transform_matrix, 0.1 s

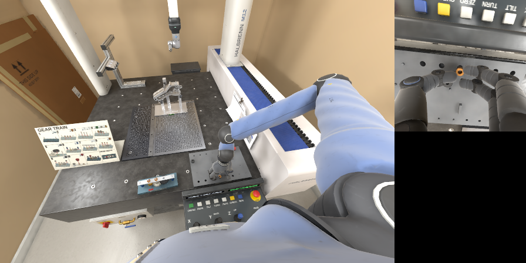R 444 -265 30, 0 1 -100, 7 100 1, 7, tips 0 -18 159, 15 15 161, -15 9 159. Base. Camera 131 -30 873, 63 -18 -75, -28 -96 0
matrix: -0.998 0.068 0.004 0.444 0.068 0.998 0.006 -0.265 -0.004 0.007 -1.000 0.030; gripper: 0.007; thumb: 0.000 -0.018 0.159; index: 0.015 0.015 0.161; middle: -0.015 0.009 0.159
base: 0.000 0.000 0.000

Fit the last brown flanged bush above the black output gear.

matrix: -1.000 0.024 0.003 0.447 0.024 1.000 0.004 -0.252 -0.003 0.004 -1.000 0.057; gripper: 0.000; thumb: 0.000 -0.014 0.157; index: 0.015 0.010 0.159; middle: -0.015 0.009 0.160
